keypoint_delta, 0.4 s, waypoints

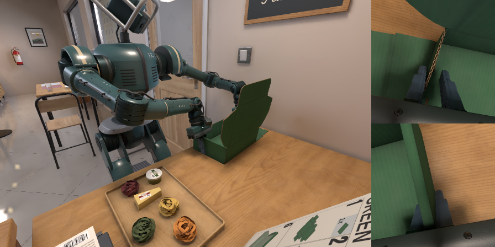R 76 417 658, 24 94 -26, -74 0 -68, 9. L 299 380 801, 21 95 -23, -74 0 -67, 23. Base. Camera 1235, -1 40 92, 100 2 0

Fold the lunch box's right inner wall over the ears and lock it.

R499499501500499496506499502 L504446499512503523479503492 B500500500
